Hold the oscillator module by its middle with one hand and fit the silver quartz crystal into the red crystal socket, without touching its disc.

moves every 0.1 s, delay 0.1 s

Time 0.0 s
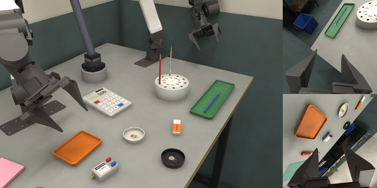C530 R457593379563569465577450541075 L567595499523568430411543513075

hold
R503498497501501502500
R507494493503502504500
R518489486505502509500
R531482477506502513500
R545480471506502517500
R554486469505503521500
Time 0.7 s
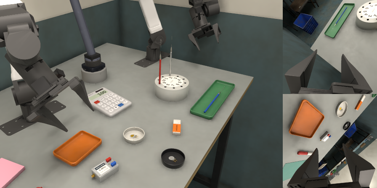C530 R466589374558576470579455541075 L567595499523568430411543513075

R560497474504504523500
R563509481503504525500
R563518489500505525500
R562524496498504525500
R559529503495504524500
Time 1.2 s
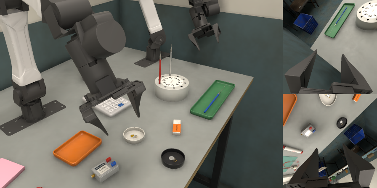C530 R494589366540587473586473543075 L567595499523568430411543513075

R557532508494504522500
R551533512492503520500
R543533514492503518500
R531529513492503515500
R520522509493503512500
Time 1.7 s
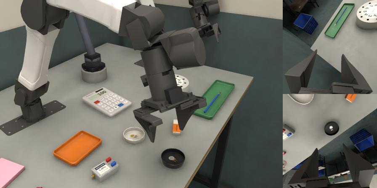C530 R516600371524591466589494546075 L567595499523568430411543513075

R510515505
hold
R500502498498503503500
R499496498498502500500
R500495498499501499500
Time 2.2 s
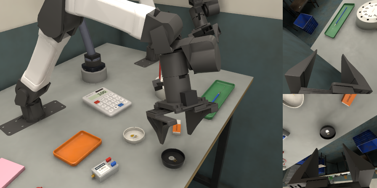C530 R519603373519591463589500545075 L567595499523568430411543513075

hold
R501495499
R501495499
hold
R501500499499500498500
R502508498500500495500
R500527499501500496500
R497550500502499500500
R498549500502498500500
R503533497501498499500
R507516495500499497500
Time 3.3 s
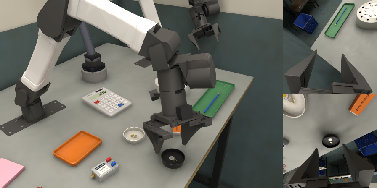C530 R516614374517592465589501545075 L567595499523568430411543513075

R508500495499500496500
R506494495498501496500
R504494496
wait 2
R503495493496501496500
R502495489494500494500
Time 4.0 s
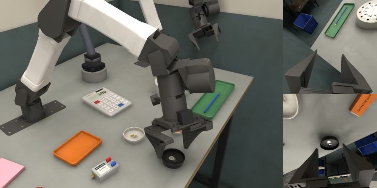C530 R518615373519591463589500545075 L567595499523568430411543513075

R501498487493501493500
R500499486493501493500
R502494486493501493500
R506489486
R507490491496500495500
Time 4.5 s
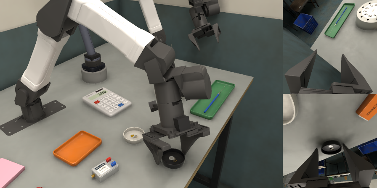C530 R517619372521590461589499545075 L567595499523568430411543513075

R506495496499500497500
R503497498
R503497498
R503497498
hold
R503496497499501498500
R507494491495502496500
R511492486493502495500
R508493490495502496500
R503496497498501498500
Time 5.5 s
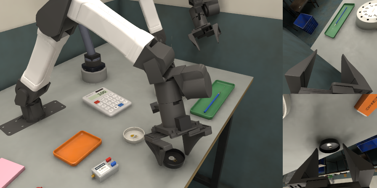C530 R519619371523588459590497544075 L567595499523568430411543513075

R500498500500500500500
hold
hold
R499498500501500500497
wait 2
R500498501500500500497
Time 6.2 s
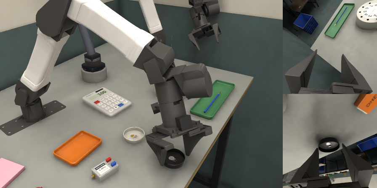C530 R519619371523588459590497544072 L567595499523568430411543513075

hold
R500498501500500500497
R499498500
R499498500501500500497
hold
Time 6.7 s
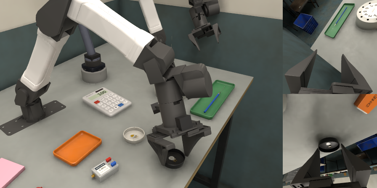C530 R519618371523588459589497545063 L567595499523568430411543513075

R499498500501500500497
hold
R500498501500500500497
hold
R500498501500500500497
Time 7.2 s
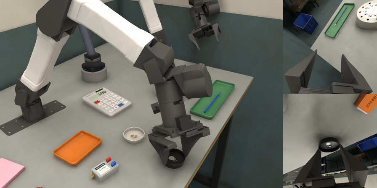C530 R519618371523588459590497544058 L567595499523568430411543513075

R499498500
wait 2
R502487499500500498500
R503476498499500496500
R504468499
R502462501499499496500
R499460508500492497500
R495462517500483498500
R496467523500471497500
R497474528499461496500
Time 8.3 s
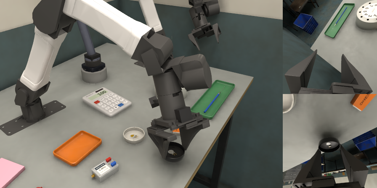C530 R519610372528587460586496551058 L567595499523568430411543513075

R495485534498453497500
R496491538498447497500
R497492539498443496500
R496491540498440495500
R491491541499439496500
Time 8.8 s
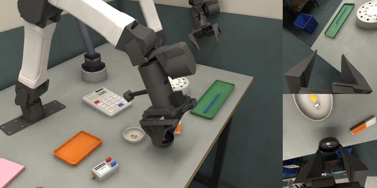C530 R513610384541589480549497587058 L567595499523568430411543513075

R486492543500439497500
R485493544500438498500
R484492545500438497500
R486489544499438496500
R488487543499438496500
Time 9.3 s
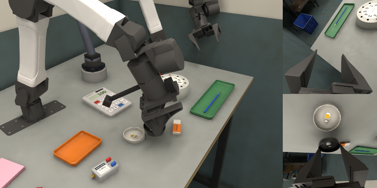C530 R509609396546588508487497599058 L567595499523568430411543513075

R487495542501439498500
R484505542503439501500
R483506541503441501500
R484505540503442501500
R484505539503444501500
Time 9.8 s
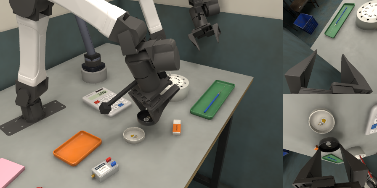C530 R505610408532588535430497572058 L567595499523568430411543513075

R483503538503446501500
R484501535503449500500
R485502532503452500500
R486512525501458500500
R488523517499466501500
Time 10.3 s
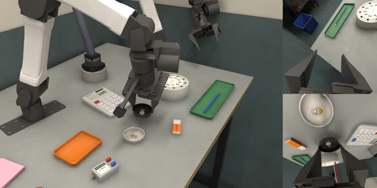C530 R500611419509588547403497525058 L567595499523568430411543513075

R491529510498476501500
R493532504498484501500
R493532501
R496529500
R500524500
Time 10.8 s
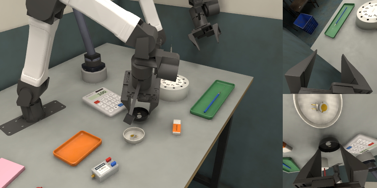C530 R497618421499588547400496506058 L567595499523568430411543513075

R501519500
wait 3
R502507500499499499500
R503500500500500499517
R503498500
hold
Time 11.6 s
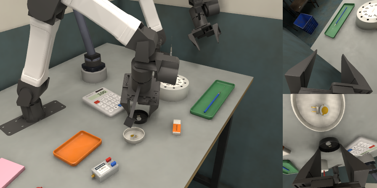C530 R497619421499588547400496506075 L567595499523568430411543513075

hold
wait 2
R505484498501500497500 L503498499502502500460
R507469494502502495500 L506496497504505500460
R507456481503506495500 L511491492505508499460
R505446465505512494500 L518484486507512497479
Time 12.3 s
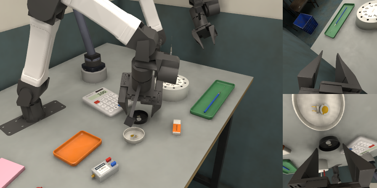C530 R498616420500588548400496507075 L567595498521569430411543516031

R498445443506519493500 L523479478509515495500
R487453428508525494497 L526476471511519493500
R476471421510528498500 L527474461513522492500
R469487421512529500497 L526473454514524491500
R464494423513529498500 L522475444515527489500
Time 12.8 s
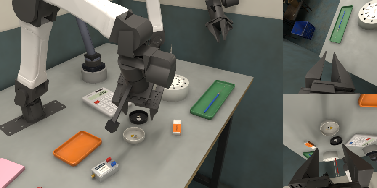C530 R494604393521584549408500539069 L578584486512573433423549540021

R462498427512528496497 L517478438515529488500
R461501434511526495500 L509482431516531486500
R464500442509523494497 L501487428516532485500
R472498456507518494500 L492492426515533483500
R481498470506512494497 L483497427515534482500
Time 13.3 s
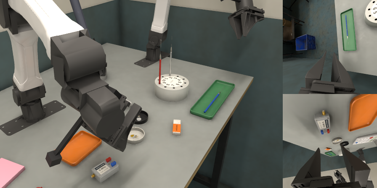C530 R479603366542579545427499569063 L583573458504579439455556570021

R490498484505507495500 L475503429514535480500
L468508431514537477500
L460513435513539475500
L455517439512542473500
L449522445511543471500
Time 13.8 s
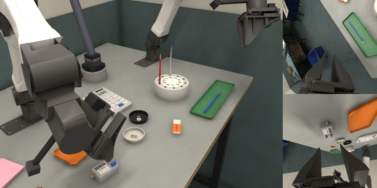C530 R476603362547576544432499573060 L571570427501583445507555583021

L444526451510544470500
R502501499 L440528456508543469500
L437528460506541469500
L434520471504539470500
L433514482503536472500
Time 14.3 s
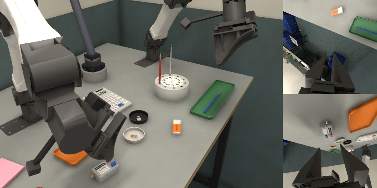C530 R476603362547576544432499573060 L545576410500586448563540567021

L434514489502534474500
L435521496503531476500
L438523504503528478500
L442518508500526479500
L450511511497523481500
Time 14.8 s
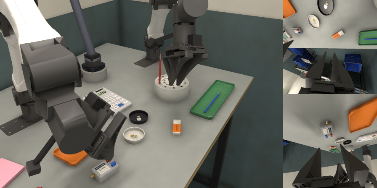C530 R476603362547576544432500573060 L516589409500591458591518538021

L458507513495521484500
L466505514494518486500
L472505514494515488500
L479506513494512489500
L484504511494510491500
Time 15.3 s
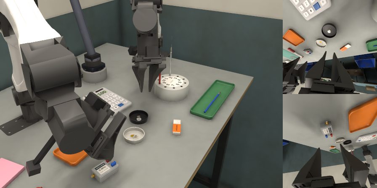C530 R476603362547576544432500573060 L501598418503592460598504517021

L490499507494507493500
L494494503494505495500
L498490498493503496500
hold
R502500499500500499500 L501493497496501498500
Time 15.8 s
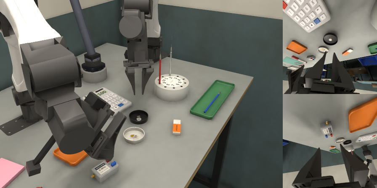C530 R476603362547576544432500573060 L497601421504591460599500511021

R502498499498500500500 L500497499498500500500
L500498499499500500500
R501498499
hold
R500498498
R500500498
R500508498494500501500
R500519497489500502500
R499529497486500503500
R500531495485500504500
R503521491485500502500
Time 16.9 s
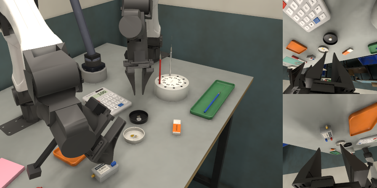C530 R475609364545579542431500573060 L497601420505591459599500511021

R504510487
R504503489491501499500
R503499492495501498500
hold
R501498498499500499500
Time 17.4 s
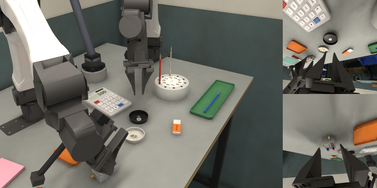C530 R476615362544582536431505572060 L497601420505591459599500511021

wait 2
R499509498500499500500
R498519497
R496526497500498501500
R495530497500498503500
hold
R496518497
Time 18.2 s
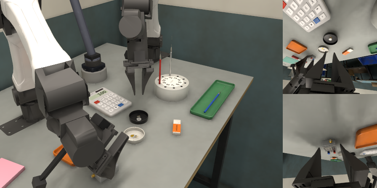C530 R475619362543583537430504572060 L497601420505591459599500511021

R499505497499499500500
R502497499499500499500
R502496499
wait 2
R502496498499500499460
R502496498499500499460
R502497498499500499460
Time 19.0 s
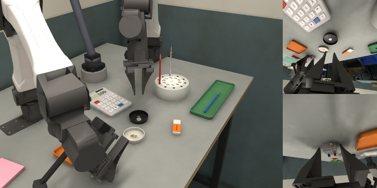C530 R475620362542583537430504572038 L497601420505591459599500511021

R502497498499500499490
R502497498499500499490
R502497498499500499490
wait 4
L499514499501499501500
L499530498504498503500
L498543496505498503500
L498553495
L498555495506498503500
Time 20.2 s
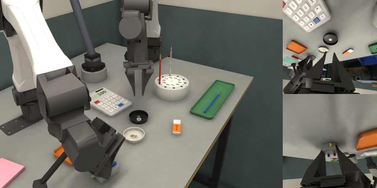C530 R475620362542583537430504572034 L497604420504592460599500512021

L499547496
L499532495
L500519495
L500505494498499502500
L500496495497500500500
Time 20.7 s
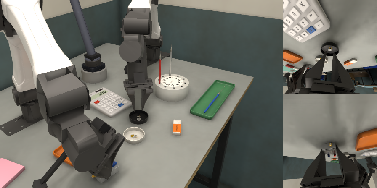C530 R475620362542583537430504572034 L497615419504593464599500512021

L500494496
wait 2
L500509498500499502500
L500521500502498503500
L500526499
L500528499
L501527501
L501521501502498502500
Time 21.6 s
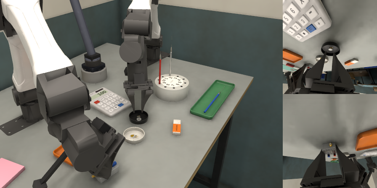C530 R475620362542583537430504572034 L497617418504593463599501512021

L501508499500499501500
L500497497498499500500
L500495497498500500500
L500495497
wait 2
L503506493498499499500
L504515491499499497500
L503518495501499498500
L501519501504500499500
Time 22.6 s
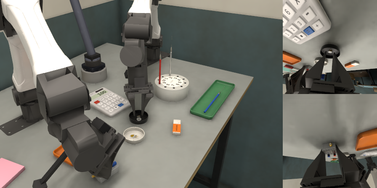C530 R475620362542583537430504572034 L497618417504593462599501512021

L501518503
L501512503
L500505501501500500500
L500499500500500500500
L500498499
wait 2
L503496493497499498500
L505495489495498497500
L504496492496499498500
L502497495498500499500
L500497497499500500500
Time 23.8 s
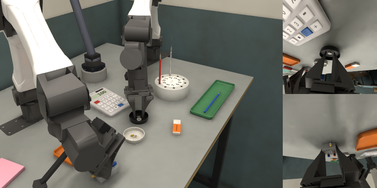C530 R475620362542583537430504572034 L497620417505593463599500512021

hold
hold
L502495491496499499500
L504494487494499498500
L503495490496499498500
L501496495498500500500
L500497497
hold
hold
L500506500501500500500
L501513502503500500500
L501515502
hold
hold
L501513502
L501507500501500500500
L500500499500500500500
L500499498499500500500
hold
hold
L501491501
L501485503
L501482500497500500500
L500481496496500501500
L500481495495500501500
L500483496
L500489497497500500500
L500495498499500500500
L500497499
hold
hold
L500489497497500501500
L499482495495500501500
L499481495
hold
hold
L500482495
L500489496497500500500
L500495498498500500500
L500497498499500500500
hold
hold
L501498503501500500500
L501499507503500500500
L501498504501500500500
L500497500500500500500
L500497498499500500500
hold
hold
L501498504501500500500
L501499507503500500500
L501498504502500500500
L500498501500500500500
L500497499
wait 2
L499491495497500500500
L499485492495500501500
L499484492
hold
L499484492
hold
L499484492495500501497
hold
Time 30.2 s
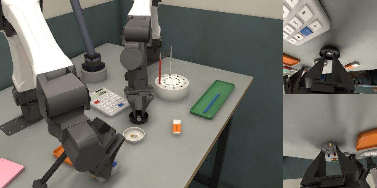C530 R475620362542583537430504572034 L497620417505593463599500512021

L499484492495500501497
hold
L499484492495500501497
hold
L499484492495500501497
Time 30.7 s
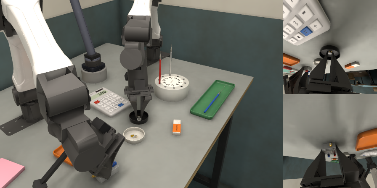C530 R475620362542583537430504572034 L497620417505593463599500512012

hold
L499484492495500501497
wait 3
R504486499498501498500 L497477494495501502500
R508474499498503498500 L496468495
R514463502498507498500 L496457495495502502500
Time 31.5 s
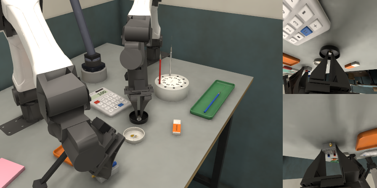C530 R476619362542583537430503572034 L497619417505593463599500512010

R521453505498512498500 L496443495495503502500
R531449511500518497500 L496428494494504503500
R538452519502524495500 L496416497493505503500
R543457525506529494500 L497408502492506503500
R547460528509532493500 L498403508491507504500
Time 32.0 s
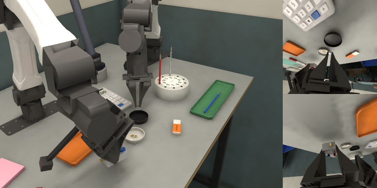C530 R484607366549582530443504582034 L497602413503590457599502510010

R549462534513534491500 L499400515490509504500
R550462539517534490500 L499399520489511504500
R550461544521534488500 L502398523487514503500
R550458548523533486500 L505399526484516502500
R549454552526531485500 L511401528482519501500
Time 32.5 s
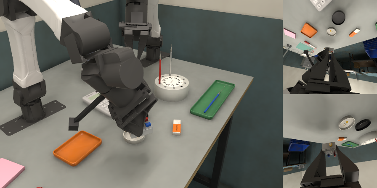C530 R500596379563574522474494596034 L496570415494582443600507500010

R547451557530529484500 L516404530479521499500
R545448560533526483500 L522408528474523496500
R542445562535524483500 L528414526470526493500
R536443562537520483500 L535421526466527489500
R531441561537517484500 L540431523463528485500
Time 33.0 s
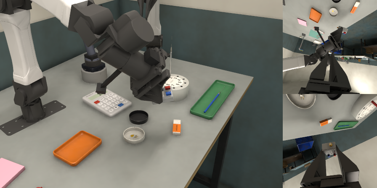C530 R513583400579557524498464593034 L506540424483564425598500478010

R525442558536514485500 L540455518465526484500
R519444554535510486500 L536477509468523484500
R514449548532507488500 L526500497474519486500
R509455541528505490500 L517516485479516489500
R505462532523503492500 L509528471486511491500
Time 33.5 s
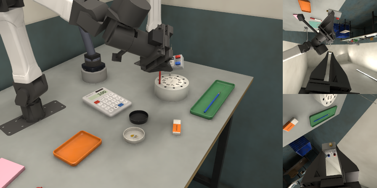C530 R520569418588538530503434575034 L521536430476544414591478464010

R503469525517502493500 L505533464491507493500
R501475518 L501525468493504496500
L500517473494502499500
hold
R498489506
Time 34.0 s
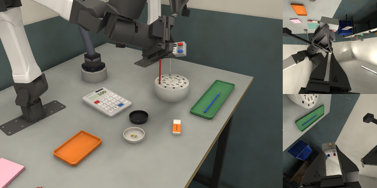C530 R521564423589531532503424565034 L522545422474541412588473461010

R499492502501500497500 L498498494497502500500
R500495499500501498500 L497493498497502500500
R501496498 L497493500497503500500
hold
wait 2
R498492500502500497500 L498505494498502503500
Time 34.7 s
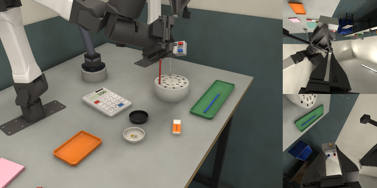C530 R522564422590531532503424565034 L522544422473539412588472461010

R496488499504500496500 L500516488499502506500
R494487499506500496500 L500524483498502510500
R493487499508499496500 L500531480497503512500
R492487498509499496500 L500533479496504514500
R492487498510499496500 L498530480495505514500
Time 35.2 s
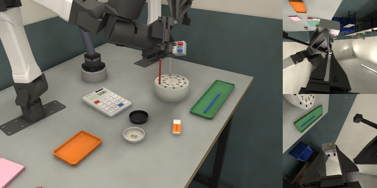C530 R521564421590530533504421561034 L522551418469536412589478460010

R492486500509499496500 L497522483494505512500
R492487501 L496514486493504510500
R493487502505499496500 L497507489
R495487501 L498503492495503505500
R498490501502499496500 L498497495496502502500
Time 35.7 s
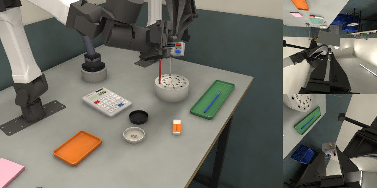C530 R520563421590527535504416555034 L521556415464528411590484458010

R500493500500499497500 L499493497497501501500
L499495499498501500500
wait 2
L500502495501500499500
L501507492504500498500
L502510488507500498500
L504513486509499497500
L504514487509499497500
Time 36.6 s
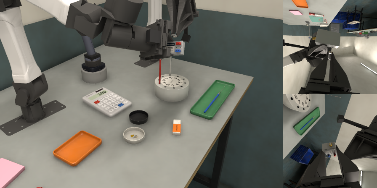C530 R520563421590527535504416554034 L521556413463528412589484457010

L502513491508499498500
L501511494507500498500
R500494500
L500502498502500499500
L499497501500500500500
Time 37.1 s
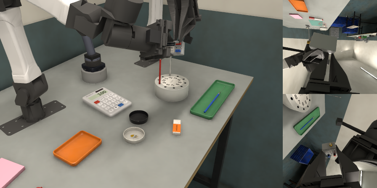C530 R520563421590527535504416554034 L522558410463534413589486457010

L499496501
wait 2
R503494496500503499500 L499496501500500501500
R505494493501506499500 L499496501500499503500
R504493496502505500500
R502492499504503499500 L498496501501499504500
R501491501504501499500
hold
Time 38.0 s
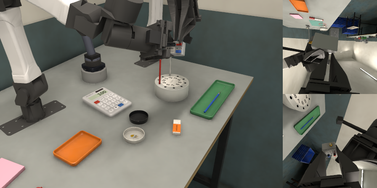C530 R520563421590528534506415553034 L522558411463534413590488457010

R500492501501500498500 L498496500500500501500
R500493501499499497500 L499496500499500500500
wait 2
R501494500498499497500 L499502503501501499500
R501494500496499496500 L499505506503502498500
R501494499 L500503504501502497500
R501494499495499496500 L501498501498502496500
L501496499
hold
